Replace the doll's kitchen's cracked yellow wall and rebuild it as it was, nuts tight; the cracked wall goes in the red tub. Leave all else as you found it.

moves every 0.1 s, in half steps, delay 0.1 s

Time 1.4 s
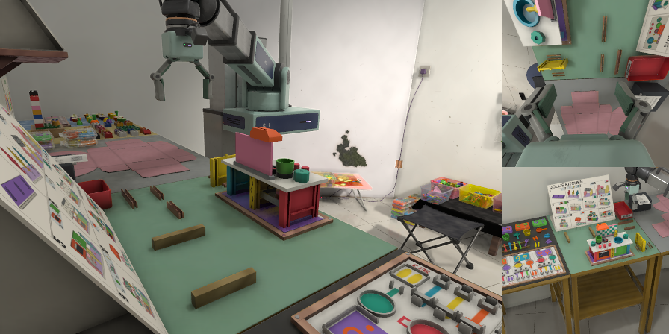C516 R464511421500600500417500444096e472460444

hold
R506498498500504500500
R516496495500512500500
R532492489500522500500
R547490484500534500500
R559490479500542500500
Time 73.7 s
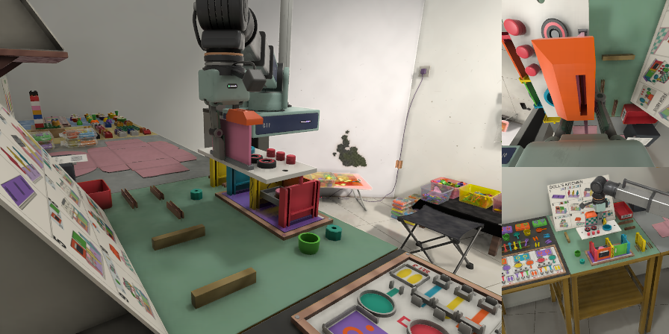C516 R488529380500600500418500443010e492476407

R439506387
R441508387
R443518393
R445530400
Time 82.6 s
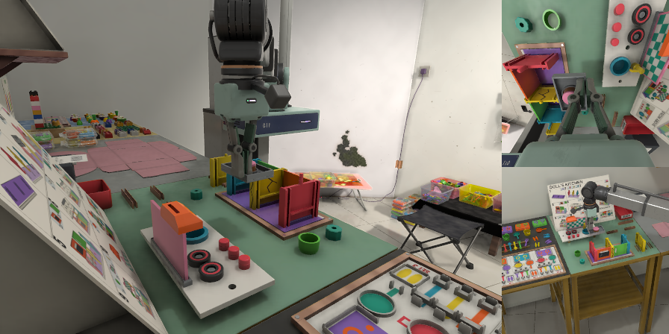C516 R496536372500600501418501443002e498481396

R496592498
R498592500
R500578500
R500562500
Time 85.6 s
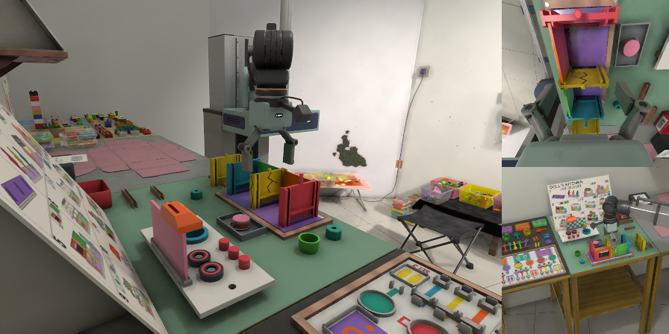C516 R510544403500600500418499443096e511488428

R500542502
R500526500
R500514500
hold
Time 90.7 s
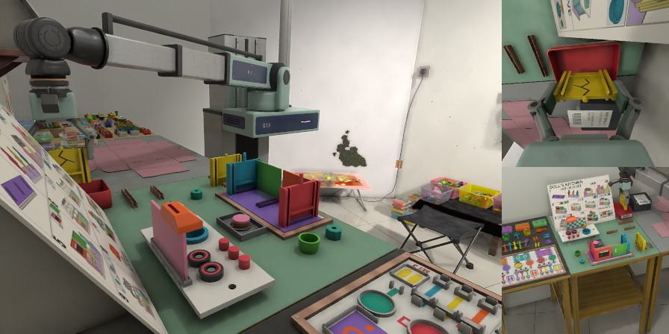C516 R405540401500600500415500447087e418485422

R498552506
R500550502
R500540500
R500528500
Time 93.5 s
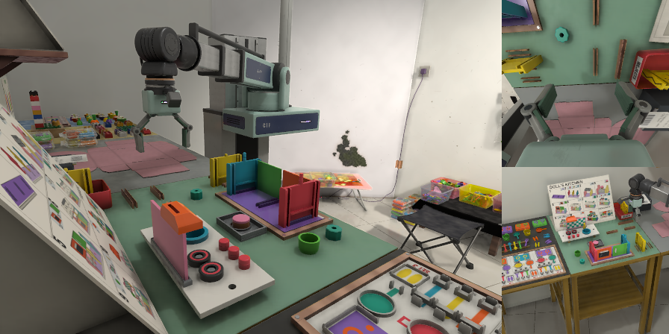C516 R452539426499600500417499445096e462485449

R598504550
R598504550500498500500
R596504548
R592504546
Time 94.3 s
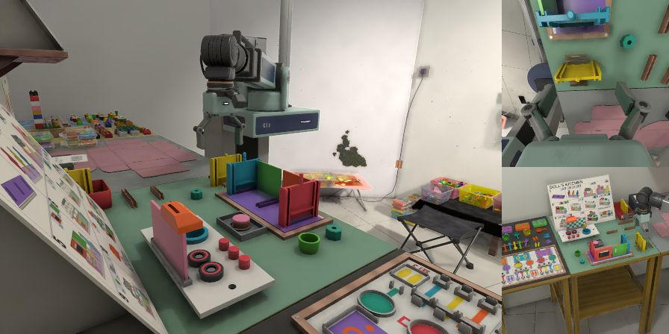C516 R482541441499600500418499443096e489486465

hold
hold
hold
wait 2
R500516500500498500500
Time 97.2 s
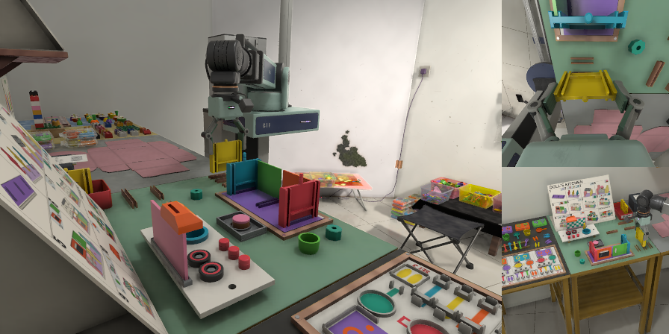C516 R485543442500600500420500440087e490488466

R528394459500502500500
R549422430
R566458403500502500500
R573484391500502500500
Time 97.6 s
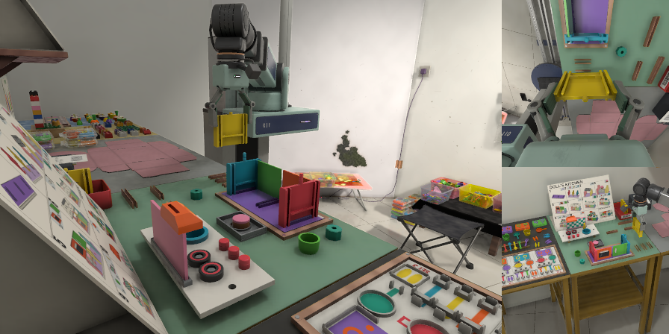C516 R488525436500600500420500440087e493474460

R577500384500504500500
R577506384
R575508390
R566512403500502498500
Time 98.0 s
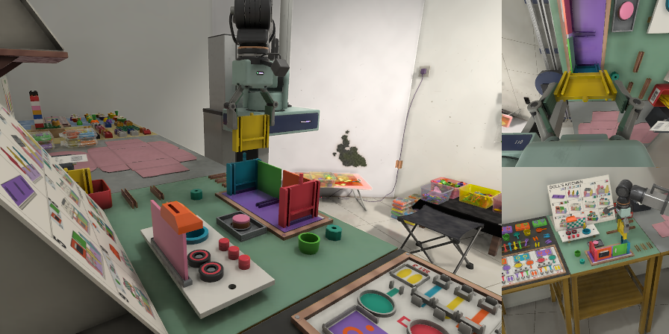C516 R502524415499600500419500442087e503472442

R547526430
R528540459
R513542483
R506534494
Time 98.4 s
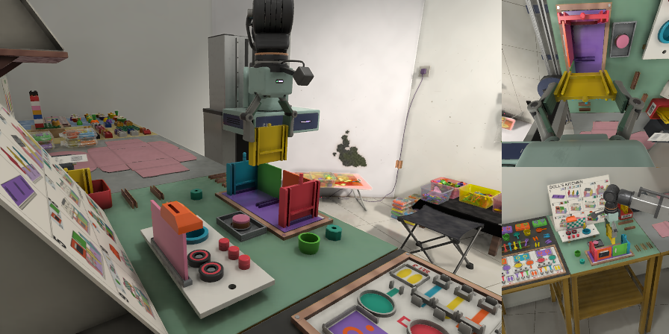C516 R510527404500600501418500442087e511474428

hold
R500508500
hold
hold
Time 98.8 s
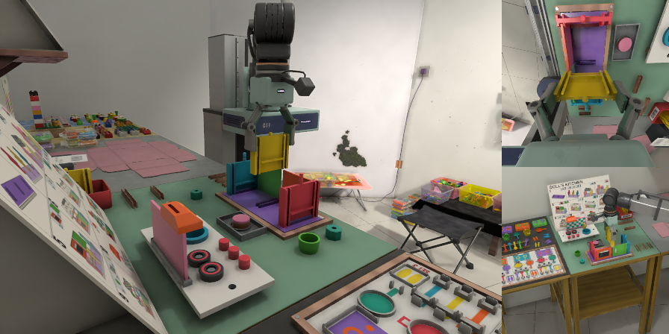C516 R510532403500600500418500442087e511478428

hold
hold
hold
R500500500500500502500
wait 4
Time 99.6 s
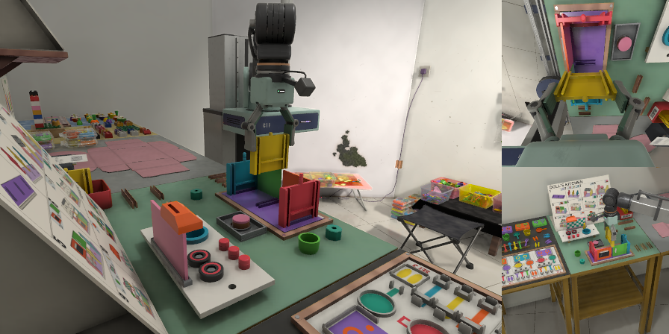C516 R510532403499600500418500442087e511478428

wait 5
R500504500
R500508500
R500510500
R500508500
hold
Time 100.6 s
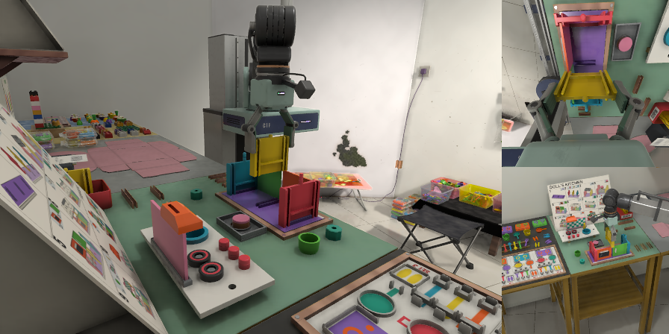C516 R510533403499600500418500442087e511479428

hold
R500502500
hold
hold
R500514500
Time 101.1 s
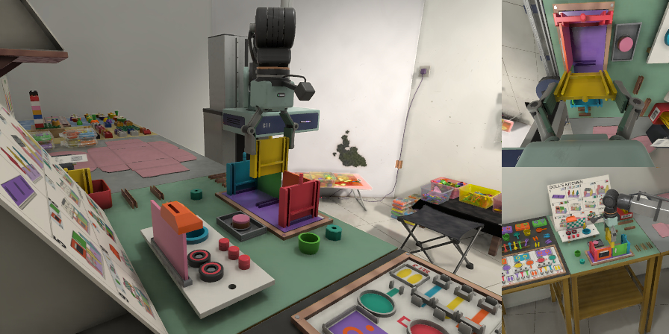C516 R510534403499600500418500442087e511480428

R500530500
R500546500
R500554500
R500558500
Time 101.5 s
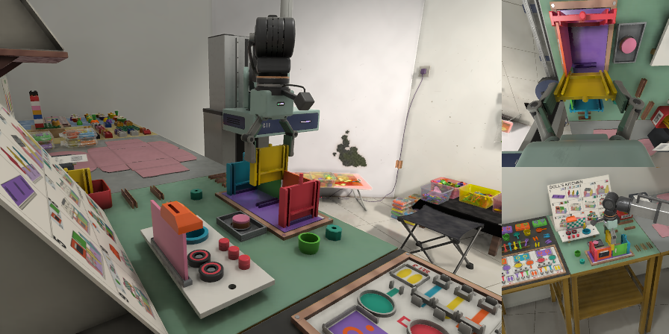C516 R510539403499600500418500442087e511483428

R500556500500500498500
R500546500
R500534500
R500524500
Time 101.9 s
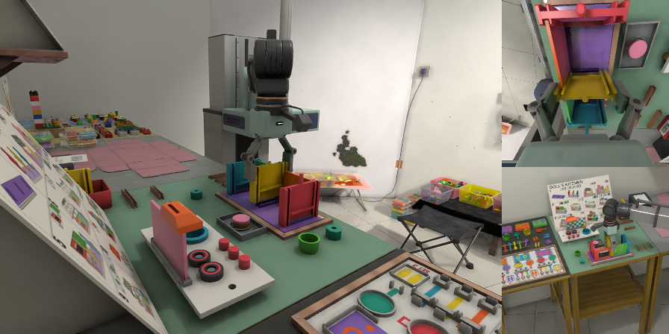C516 R510547403500600500418500442087e511491428

R500518500498500500510
R500512500
hold
hold
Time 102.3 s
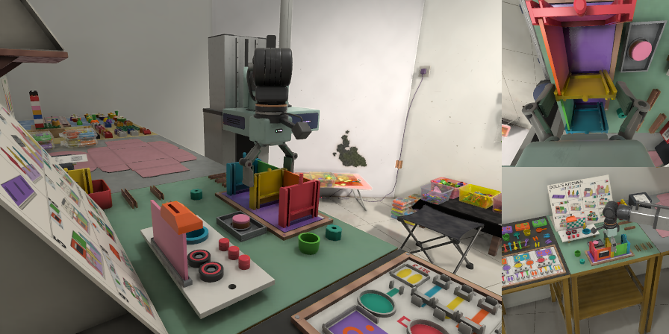C516 R510551403500600500418500442096e511494428

hold
hold
R500484500
R500464500
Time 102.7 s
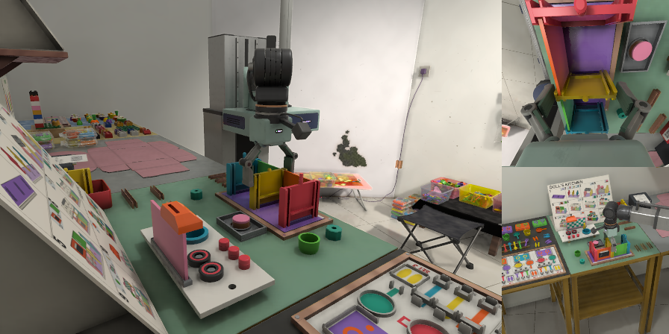C516 R510551403500600500418500442096e511494429

R498432496
R493412484
R478422455
R460448422502500500460
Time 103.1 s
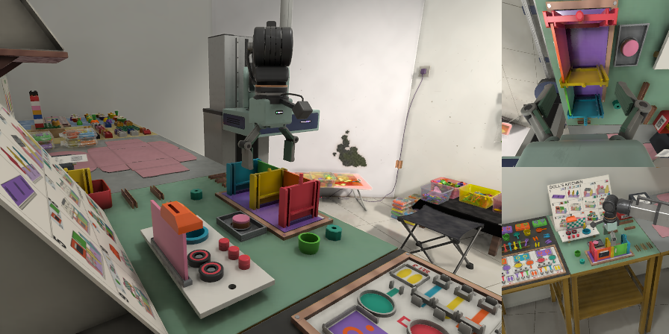C516 R510539402500600499418500442096e511487428

R449480396502500500460
R443498385500500500460
R443510387500500500460
R445518390500500500460
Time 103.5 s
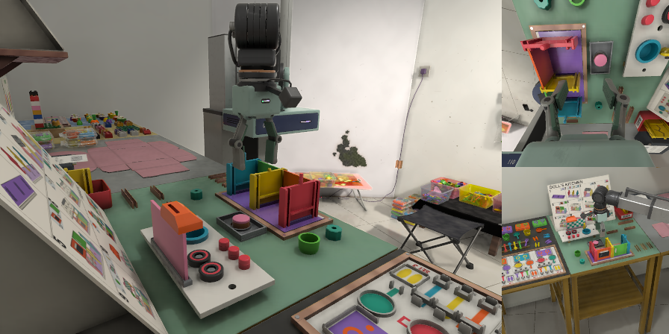C516 R502535385500600500418500442055e504481413

R456534412500500500460
R469552437500502500460
R484568467498500502460
R493574486498500502465
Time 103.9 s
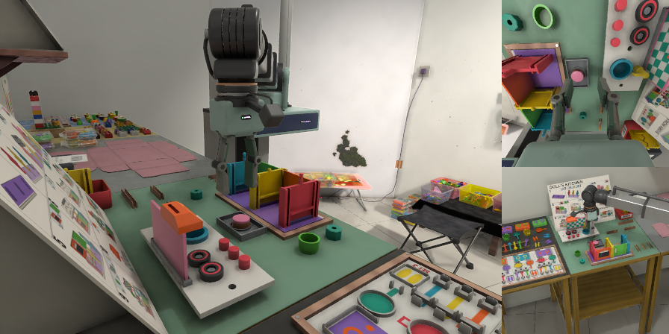C516 R495542371501600501418501443031e497485397

R498568496
R500554500500502500500
R500534500
hold
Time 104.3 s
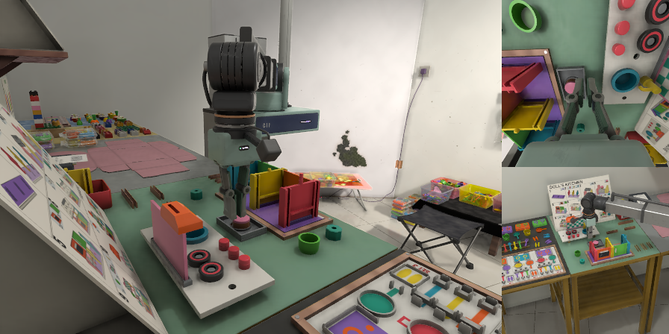C516 R494553370500600500418500443006e497495395

hold
hold
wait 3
R500510502500496500500
R502518504
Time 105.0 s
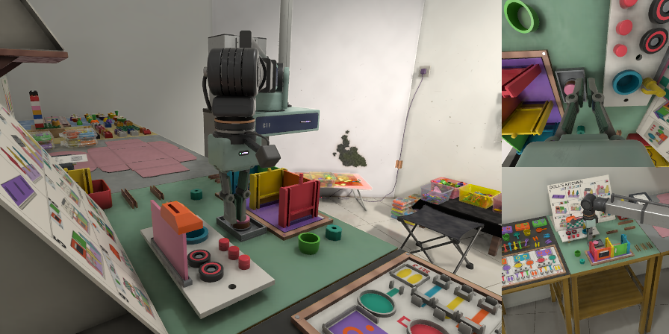C516 R494554370500600500418500443006e497497395

R502526504500496500500
R502526502
R500526502
R500522500
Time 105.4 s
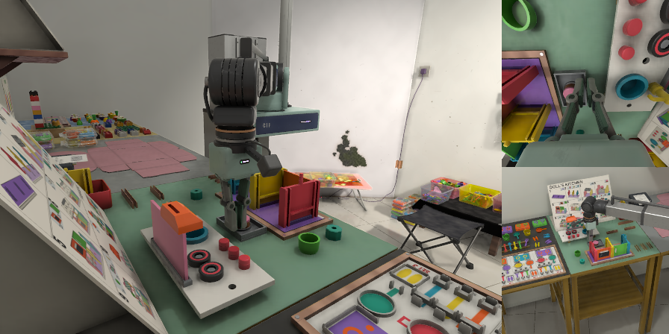C516 R494558371500600500419500441006e497500395

R500516500
hold
hold
R500500500500500500494
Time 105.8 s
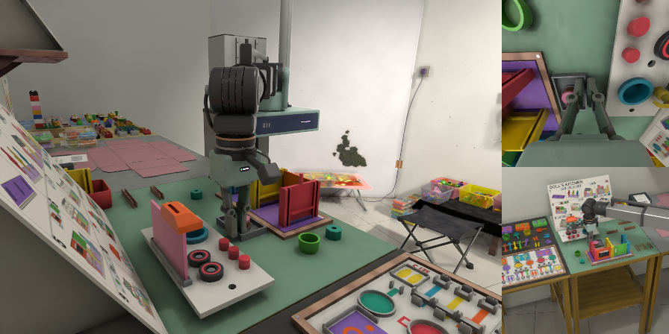C516 R494560371500600500419500441006e497503395

hold
hold
hold
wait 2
R500484500
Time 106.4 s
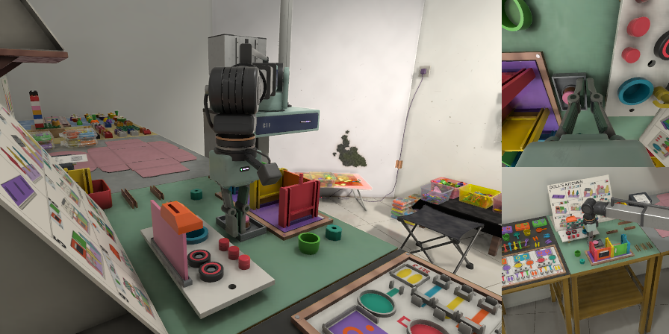C516 R494560371500600500419500441002e497503395

R500464500
R500436500
R500418500
R500406500
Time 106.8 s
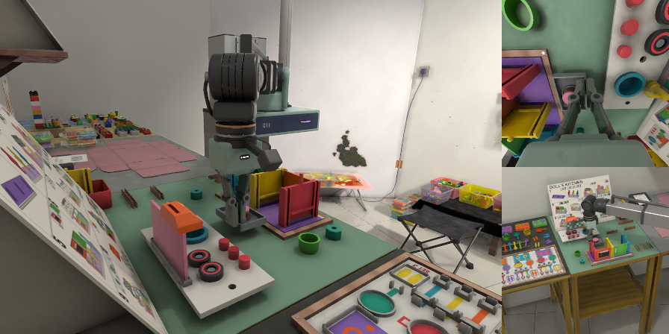C516 R494554371500600500419500441002e497498396

R502402502
R506404506
R517410511
R537432526
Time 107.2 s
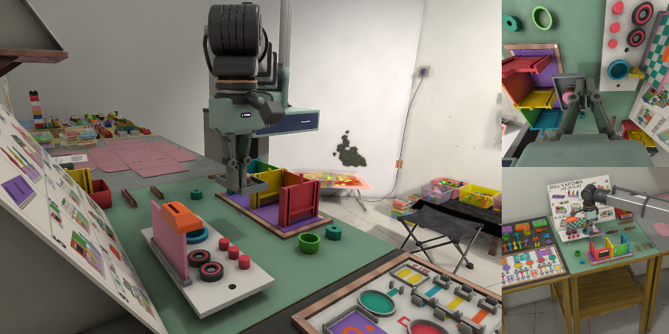C516 R495537371500600500419500441002e497484396

R558458539
R572480551500502500500
R577494555
R573502553
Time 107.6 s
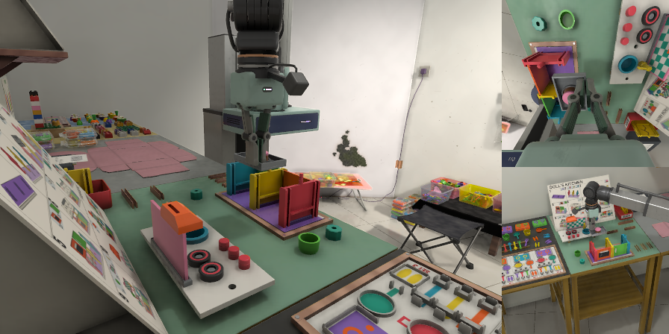C516 R504530378500600500419500442002e504476401

R564508545500502500500
R545518530
R525528517
R510534508
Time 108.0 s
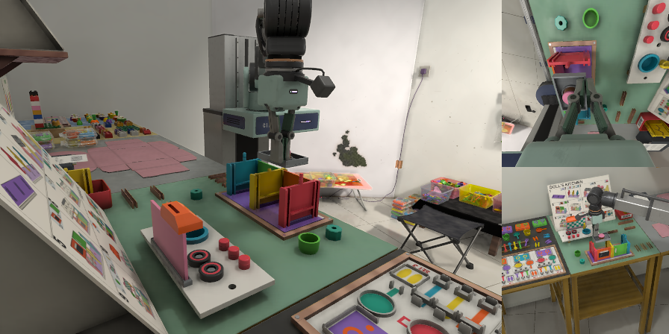C516 R514531384499600500418499443002e514477409

R504532502
R502520500
R500510500
hold
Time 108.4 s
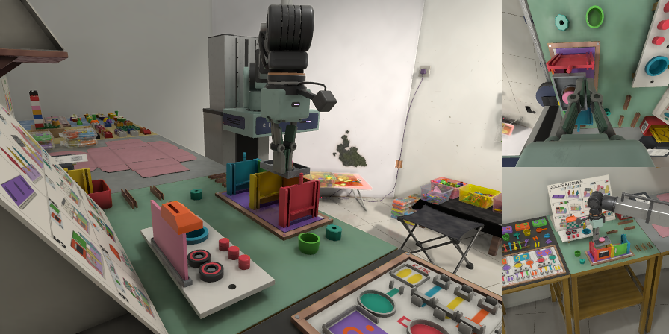C516 R515536385500600500418500443002e515482410

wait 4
R500504498
R502510496
R502516496
R502520498
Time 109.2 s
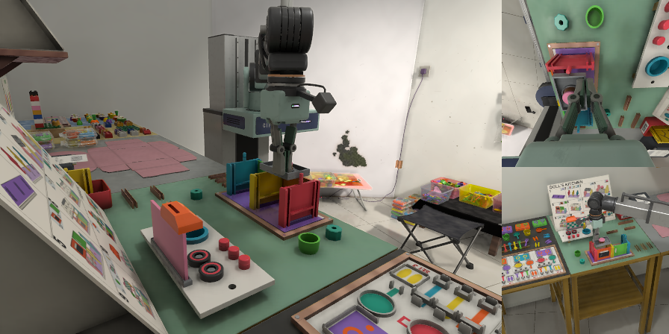C516 R515537385500600500418500443002e515483410

R500524500
R500528500
R500536500
R500542500
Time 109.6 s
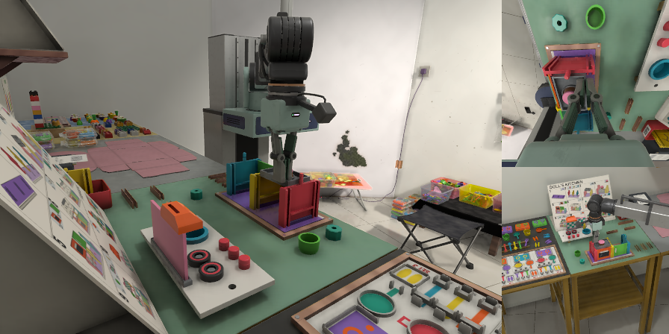C516 R515541385500600500418500443002e515486410

R500544500
R500542500
R500534500
R500526500500502500510
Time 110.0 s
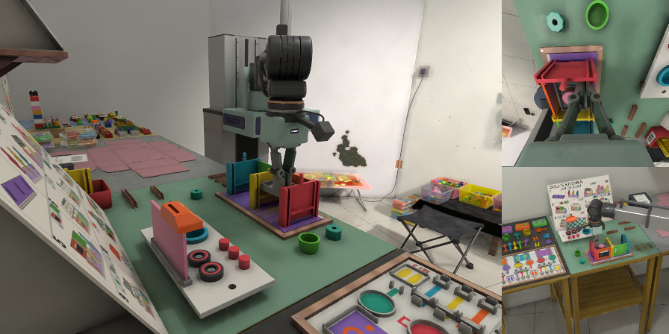C516 R515548385500600500418500443002e515492410

R500516500500502500503
hold
hold
hold
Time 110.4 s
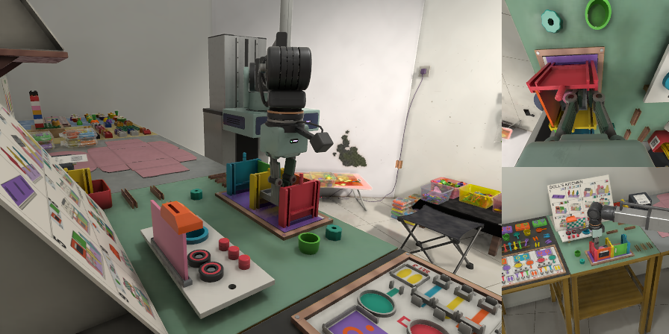C516 R515552385500600500418500443008e515495410

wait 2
R500486500
R500472500
R500456500
R500444500
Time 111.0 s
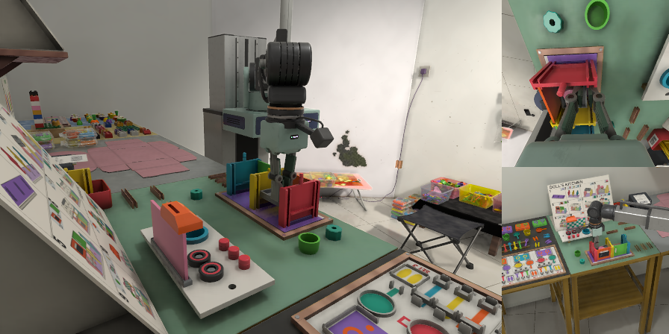C516 R515550385500600500417500444008e515494410

R496426496
R487410489500500500518
R462420468
R435442445
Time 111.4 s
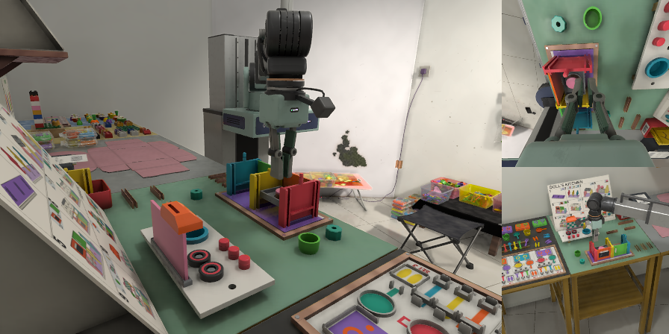C516 R514536384500600500418500443010e515484409

R413472428
R402490420
R400500417500498500500
R398502415
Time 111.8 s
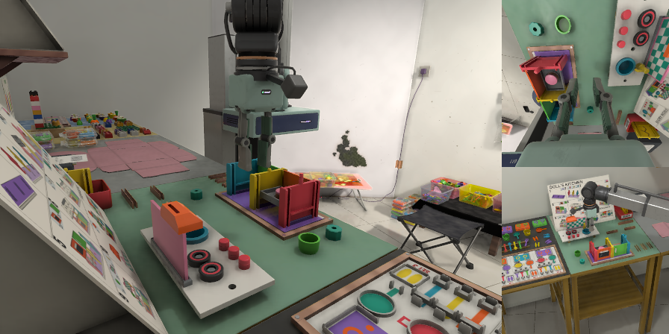C516 R500531372500600500418500443026e504477399

R398502415
R398502417
R402502420
R408502424
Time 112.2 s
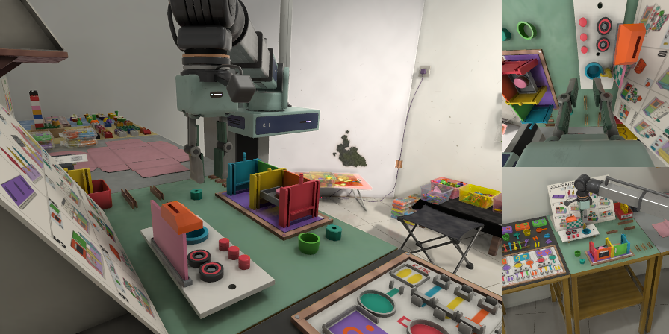C516 R483532358500600500418500443026e489477384

R427502439
R446500456
R469500475
hold
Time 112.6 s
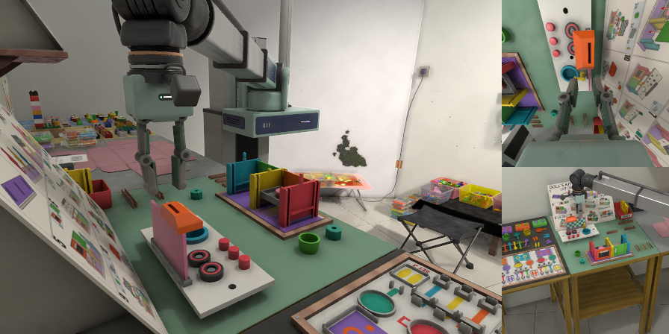C516 R471532348500600500418500443026e476477373

hold
hold
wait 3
R500514500
R502532500
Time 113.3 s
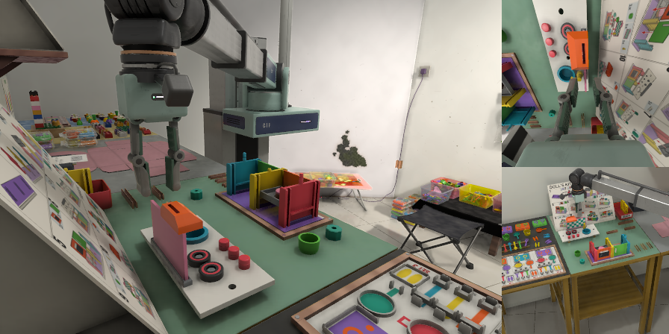C516 R470532347500600500418500443026e475477372

R502556502
R500572502
R500582502
R500582500
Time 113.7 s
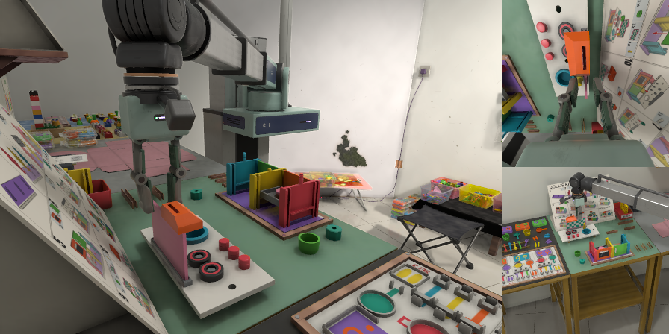C516 R470539347500600500418500443026e475484372

R500572500
R500558498
R500542500
R500530500
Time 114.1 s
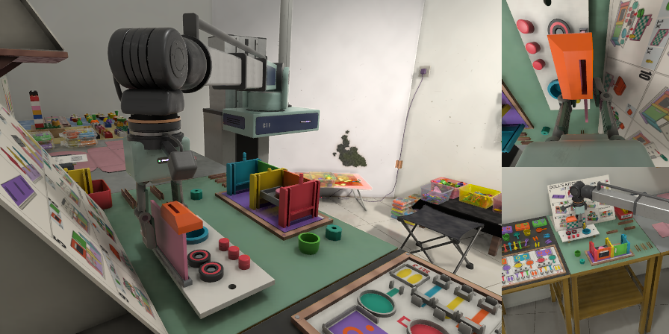C516 R470551347500600500418500443026e475495372

hold
R500508500
hold
R500500500500500500474
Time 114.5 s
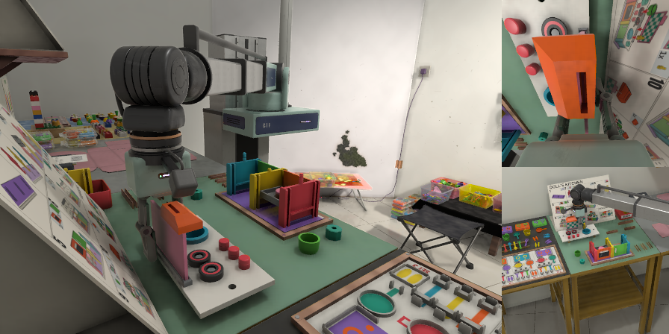C516 R470556347500600500418500443026e475499372

hold
hold
hold
hold
hold
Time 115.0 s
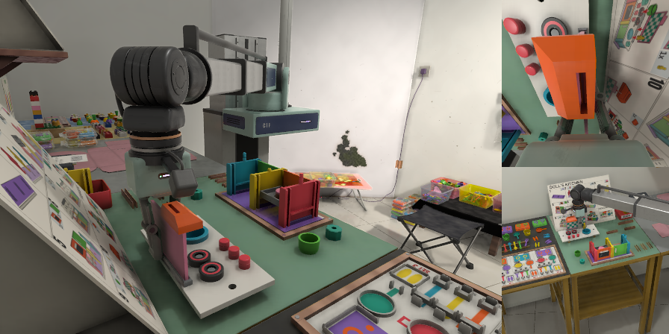C516 R470556347500600500418500443010e475499372

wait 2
R500488500
R500474500
R500448500
R500426500
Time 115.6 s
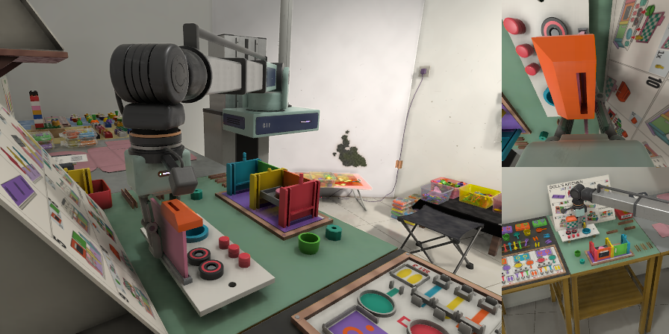C516 R470554347500600500418500443010e475497372

R502406502
R504394510
R515400527
R526412551
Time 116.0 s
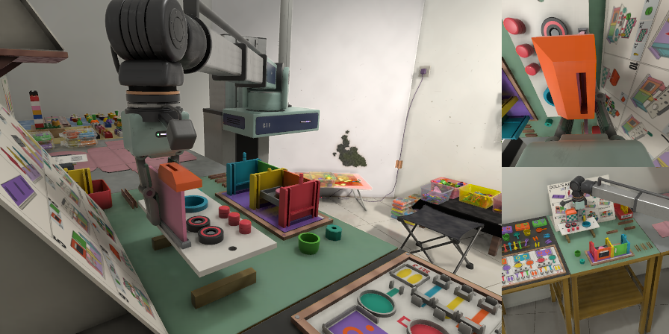C516 R470540348500600500418500443010e475485372

R542438578
R550464596
R557484605
R559494609
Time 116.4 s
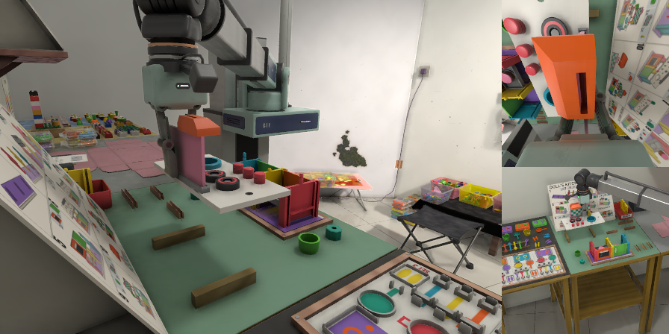C516 R475529356500600500418499443010e481474383

R559498609
R557500611
R559500609
R557500609
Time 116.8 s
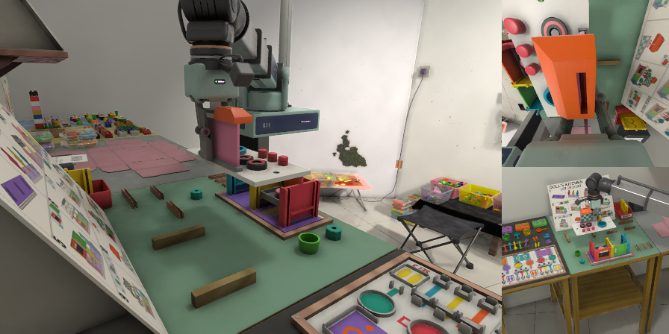C516 R486528377499600500418499443010e490474402

R555500606
R551502598
R539514574
R526528547
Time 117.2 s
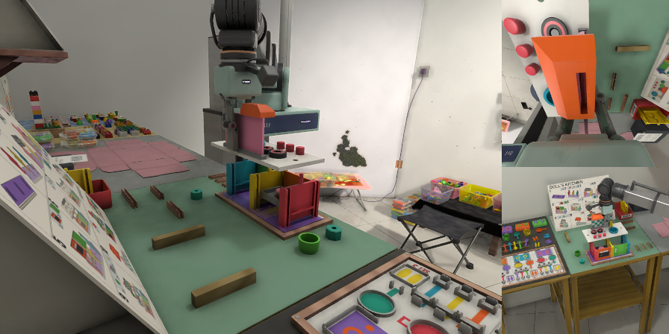C516 R495528395499600500418499443010e498475420

R513534521
R504530508
R500518502
hold
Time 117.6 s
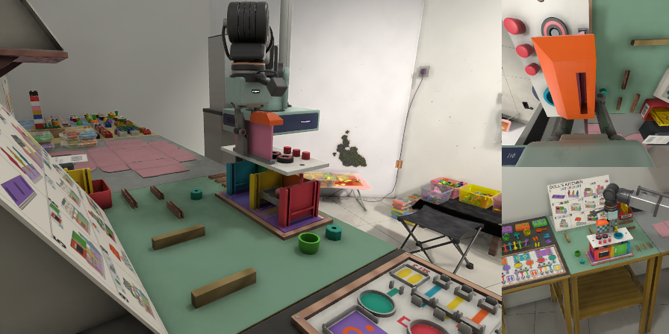C516 R499532401500600500418500443010e501479426

hold
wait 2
R500504500
R502508500
R502512500
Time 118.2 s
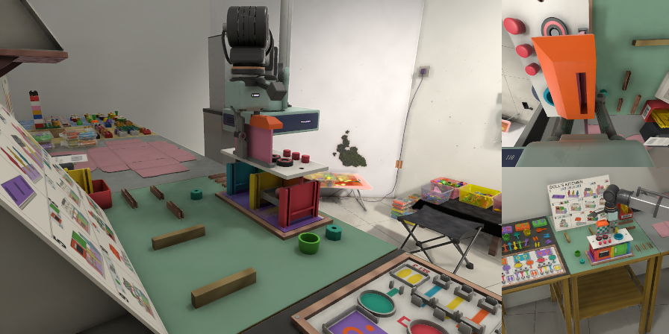C516 R498534401500600500418500443010e501480426

R500514500
R500514500
R500514500
R500512500
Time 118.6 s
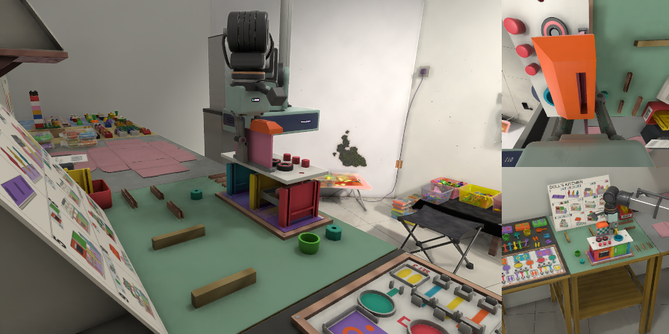C516 R499536401500600500418500443010e501482426

R500512500
R500514500
R500514500
hold
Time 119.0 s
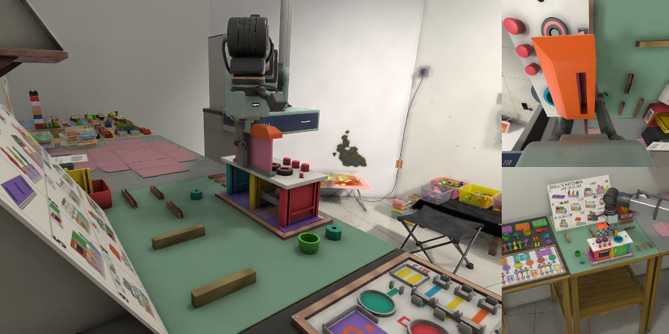C516 R499538401500600500418500443010e501484426

hold
hold
R500500500500500500515
hold
